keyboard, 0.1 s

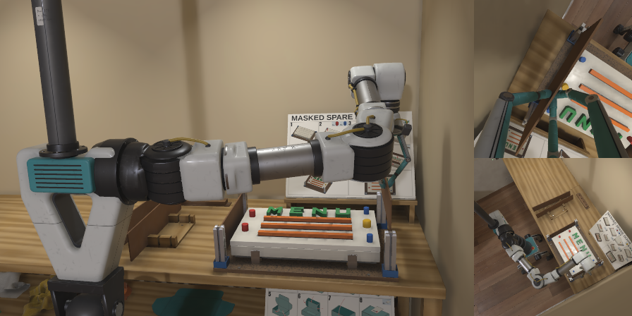R 384 405 1203, -1 100 3, -98 -2 21, 0, tips 0 -9 198, 3 2 199, -4 2 199. Base. Camera 609, -2 25 97, 100 6 0

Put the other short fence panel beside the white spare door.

> f3 s1 z38
